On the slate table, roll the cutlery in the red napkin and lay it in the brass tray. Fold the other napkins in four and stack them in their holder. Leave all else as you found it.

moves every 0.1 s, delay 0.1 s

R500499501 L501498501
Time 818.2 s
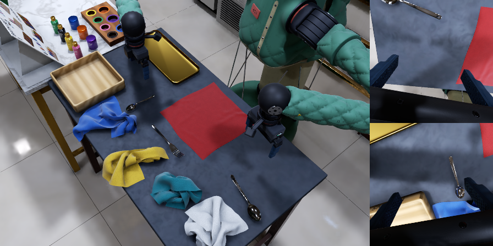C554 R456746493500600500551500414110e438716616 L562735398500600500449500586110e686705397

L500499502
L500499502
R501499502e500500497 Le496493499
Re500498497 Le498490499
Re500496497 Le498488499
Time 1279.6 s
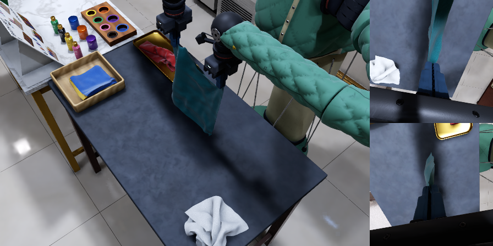C554 R493700476500600500580500561003e444636591 L529700428500600500580500560001e614636336

hold
hold
hold
hold
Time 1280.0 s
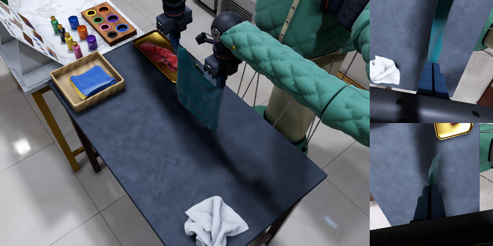C554 R493700475500600500580500561003e444636591 L529700428500600500580500560001e614636336

hold
hold
hold
hold
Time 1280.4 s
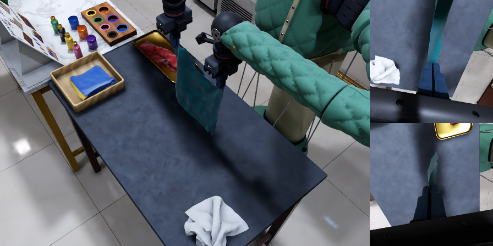C554 R493700475500600500580500561003e444636591 L529700428500600500580500560001e614636336

hold
hold
hold
hold
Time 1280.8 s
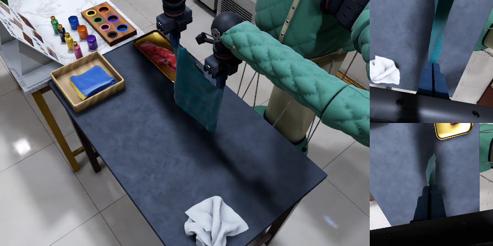C554 R493700475500600500580500561003e444636591 L529700428500600500580500560001e614636336

hold
hold
hold
hold
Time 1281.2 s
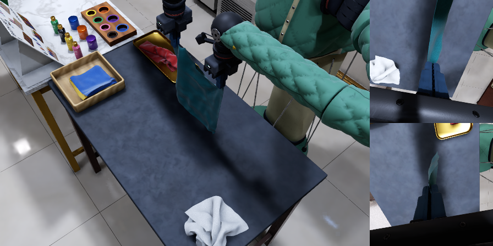C554 R493700475500600500580500561003e444636591 L529700428500600500580500560001e614636336

hold
hold
hold
hold
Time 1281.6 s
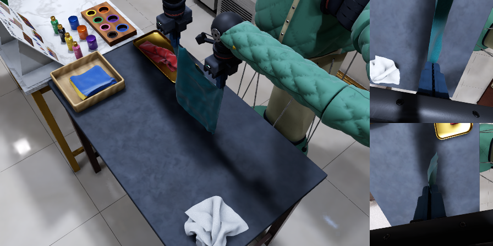C554 R493700475500600500580500561003e444636591 L529700428500600500580500560001e614636336

hold
hold
hold
hold
R499500501 L499499501
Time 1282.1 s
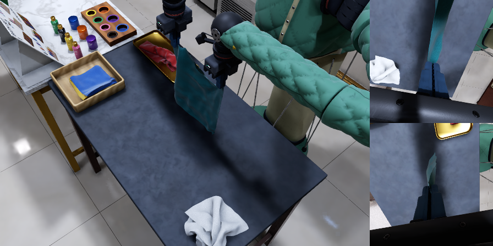C554 R493700475500600500580500561003e444636591 L529700428500600500580500560001e614636336

R497502501 L498500499
R492505500 L495502497
R489508499e499506501 L492504495
R486510498e500506498 L490505493
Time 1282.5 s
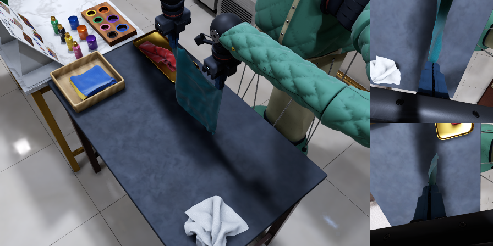C554 R491702475500600500580500561003e444637592 L527701427500600500580500560001e613637336

R484511496499500501500 L488506491499500501500
R483512495 L487507490
R484511494 L487507491e492505501
R482512491499500502500 L485509489499500501500e492504501
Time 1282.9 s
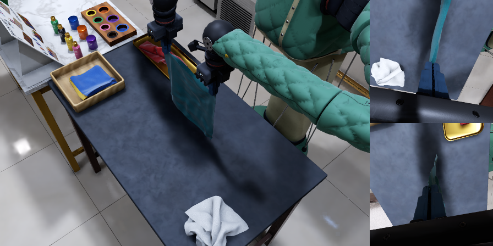C554 R484707473500600499580501561003e444640592 L522704423499600499580501560001e612639336

R481513489 L482511486499500502500e491506502
R480514486499500502500 L480513485499500502500
R479513485499500502500 L479512484498500502500
R478513484498500502500 L479513484498499502500
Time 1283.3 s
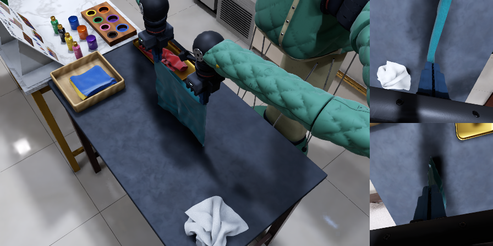C554 R475713467498600498580503561003e443643588 L514709417497600498580503560001e610641336

R479513484498500502500 L479514484498500502500
R480513485498500503500 L480514485498500502500
R479514484498500503500e498508485 L479515484498500503500e489506502
R479515485498500502500 L480515485498500503500e489506502
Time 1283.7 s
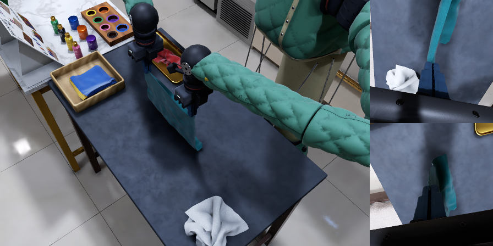C554 R466720460495600496579507561003e442647584 L504716410495600496580506560001e607644337

R480515485498500502500 L480515485498500503500
R480516486498500503500 L480516485498500502500
R480516485 L480516485498500502500
R480517485498500502500 L480517486498500502500
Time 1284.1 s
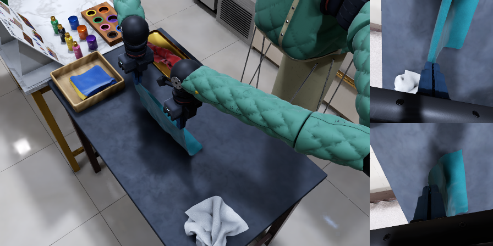C554 R457727454492599494579510560003e441650579 L496723403492599494579510560001e603647337

R481517486498500503500 L480517485498499503500
R481518487498500503500 L481518486497499503500
R482517487497500503500e500510485 L483517487497500503500e487509503
R483518488497500503500 L483517488498500503500e486508504
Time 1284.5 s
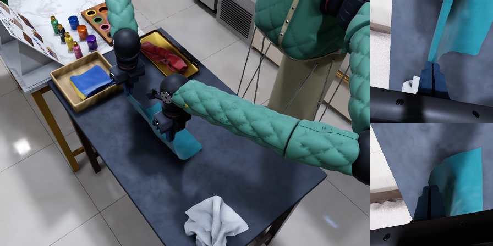C554 R449735447489599491579514560003e441654575 L487731397489599491579514560001e599651338

R484517489498500503500 L484517489498500503500
R486517491498501503500 L486517490497500503500
R488514491498500503500 L488514491
R492510494498500502500 L492510494499500502500
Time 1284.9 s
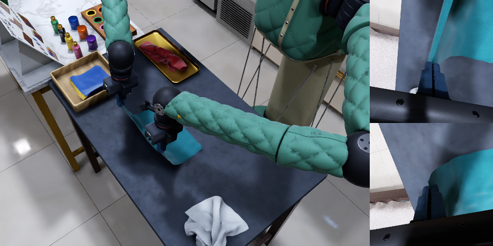C554 R442743442485598489578519559003e441659571 L480739392485598488578519559001e596654339

R495506497 L495505497499500502500
hold
L500499501
hold
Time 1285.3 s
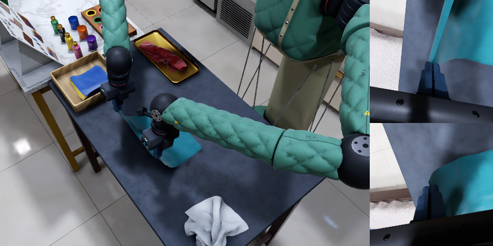C554 R440745440484598487578520559003e441660570 L478742390483598488578521559001e596655339

hold
hold
R501501502 L502501502
R503504503499500501500 L504503504499500501500
R505508506499500502500 L507507507
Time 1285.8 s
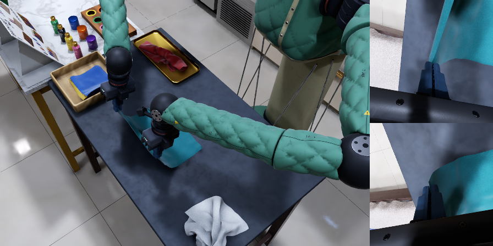C554 R440746441484598487578521559003e441661571 L479742390483598487578521559001e596656339

R508510509499500502500 L510510510498500502500
R511511512498500503500e501507503 L514512513497500503500
R514511514498500503500e500506506 L517511515497500503500
R516509515498500503500 L518508516498500503500
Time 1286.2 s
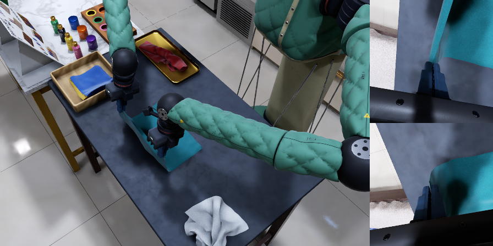C554 R444750444480597485577525559003e441661574 L483747394480597485577525558001e598657338

R517509516498500502500 L520510517498500502500e501511500
R517505515498500502500 L519506516498500502500e500503500
R517508515498500502500 L519509516498500502500
R518511515498500502500 L520511516498499502500
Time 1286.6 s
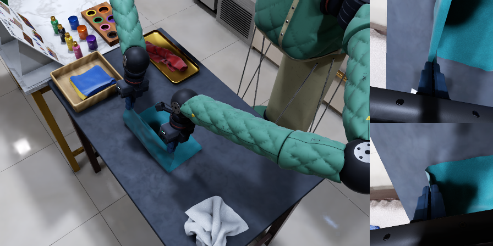C554 R451755450477596482576529558003e442664579 L491751401477596482576529558001e600660338

R516508514498500503500 L519509516498499502500
R517509514 L519511516498500502500
R517510514499500502500e502519509 L519513515
R516511514498500502500e505531511 L519513515499500502500
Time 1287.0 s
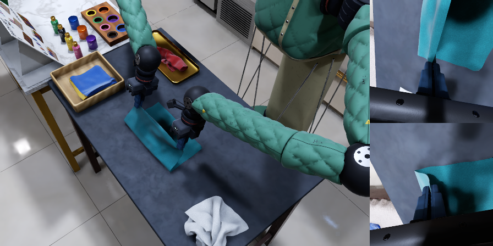C554 R458759455474594480575533557003e442669584 L499756407474594480575533557001e602665337

R516511513498500502500e506535513 L518513514498500502500
R516511513498500502500e507535513 L517514514498500502500
R515513513498500503500e508536514 L517516513498500502500
R515513512498500503500e510538512 L517516513498500503500
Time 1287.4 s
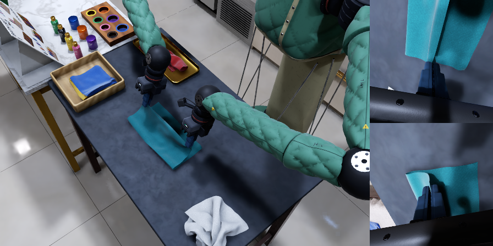C554 R464764461471593477574537556003e445683591 L506763413471593478574537556001e602670338

R515513511498500503500e511537512 L516516512498500503500
R513512511e512536512 L514516511498500502500
R511511509499500502500e511532512 L512514509498500502500
R508508507499500502500e510526507 L508510506
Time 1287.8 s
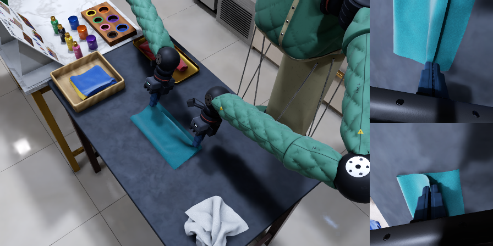C554 R470770465468592476573540556003e450697597 L512770417467591475573541555001e602676338

R505504504499500502500e507518504 L505506504499500501500
R502501502 L503502502
hold
hold
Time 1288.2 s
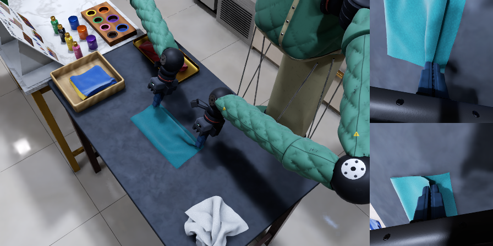C554 R472772466467591475572542555003e452702598 L514773419466591475572542555001e603677339

R501499501
hold
Re502506500
Re504511501 L502499502
R501499502e505512502 L504499503
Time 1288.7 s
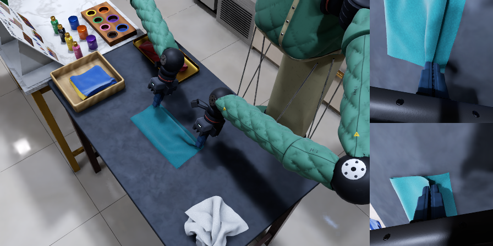C554 R472772466467591474572542555003e453704599 L514773419466591475572542555001e602677339

R502499502500500500514e505512502 L506498504500500500515
R503497502 L507497505
R504495503500500500525 L507495505500500500520
R505487504 L507487506
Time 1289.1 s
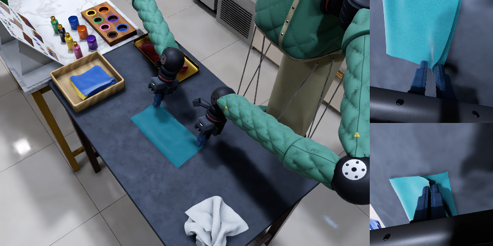C554 R473772467467591475572542555017e454707600 L516772420466591475572542555026e603677339

R507479505500500500505 L506480506500499500504e499490498
R506474500502497500500 L505475504501496500500e499487498
R504474494504494500500 L503475502504493499500
R502478486506490499500 L502481501506489499500
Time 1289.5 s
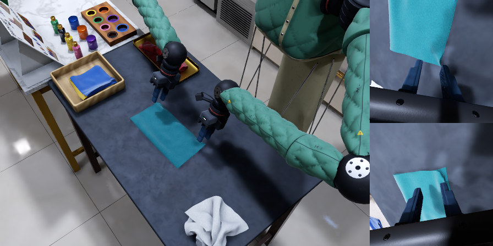C554 R475763467468591475570541558032e452702599 L518764422467591475570541558032e604673338

R502483481508486498500 L500486499508485499500
R502487478509484498500e490485468 L500490499509484498500
R502490478509484498503e491486468 L500491499509483498503
R503492479508484498500e493488469 L501493500508483499500
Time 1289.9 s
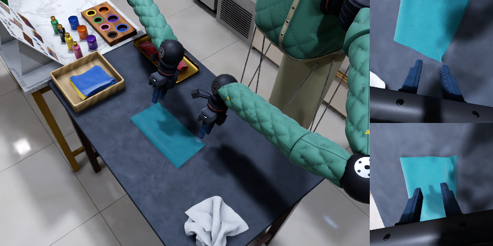C554 R475757459474595480558532575032e448696587 L518759422474594480557532576032e607673337

R503493480507484498500e494488471 L501494500508483499500
R503492479507484498500e495489469 L500494500508483498500
R504494478507483498500 L500496500507483498500
R505495478506483498500 L500497500507482498500
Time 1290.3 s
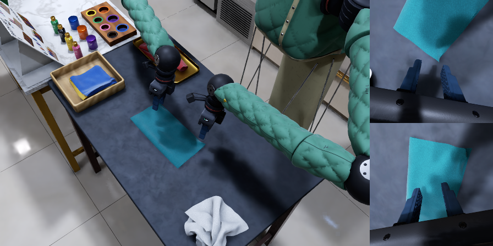C554 R476754450481597485539521590035e446691575 L518757421481597485536521591035e609674337

R505497478506483498500 L500497500506482498500
R507497477506483498500 L500497500506482498500e499504501
R509498476506482499503 L500498501506482498503
R510499476505482499500 L499499500505482498500
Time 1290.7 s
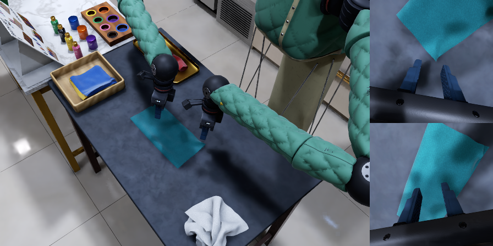C554 R478754440487599491515511598035e445689562 L518756420487599490511511599035e610676337

R510500476504482498500 L500500501504483499500
R510501475504482498500e504496465 L499500501504482499500
R511502474504482499500 L499501500505482498500
R512503473504482499500 L500502500505483498500e500505501
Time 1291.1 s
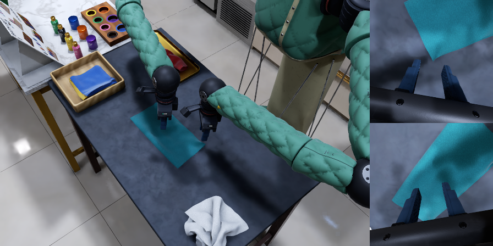C554 R482755429491600495489504599038e447687548 L517757420491599494485505599038e611679337

R513504473504482498500 L500502500504483499500
R513504473504482498500 L499503501503482499500
R514505473503482498500 L499504501503483498500
R515507471503481498500 L499505501504483498500
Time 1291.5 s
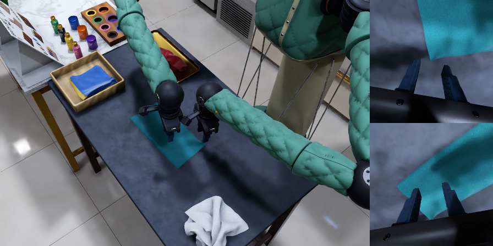C554 R488757416495600499463499593038e450686534 L517758420495600498460499592038e611681337

R515508472503482499500 L499505500503483499500
R515507474502483499500 L499505500503484499500e499506502
R513506478501486499500 L500505501502487499500
R509505485501490499500 L499503501501491499500
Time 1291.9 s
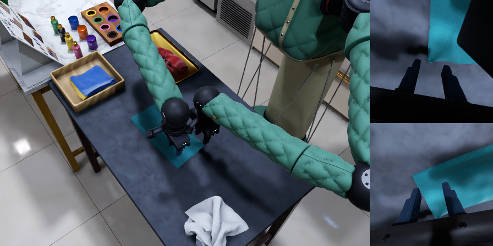C554 R494761404497600503440496580038e455687520 L517761419497600502440496580038e612683338

R506503492501494500500 L500502502501494499500
R503500497500497500500
hold
hold
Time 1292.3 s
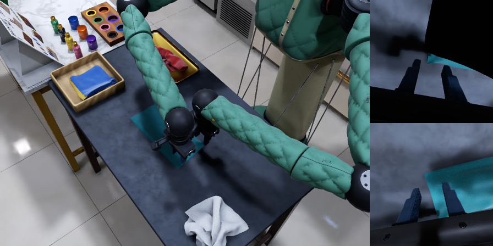C554 R496762401497600504434495575038e457688517 L516762419498600503434496575038e612684338

R500501502 L500501501
R500505502 L500505501500499500500
R500511502500499500500 L499511502
R500516502500498500500 L499516503499499500500
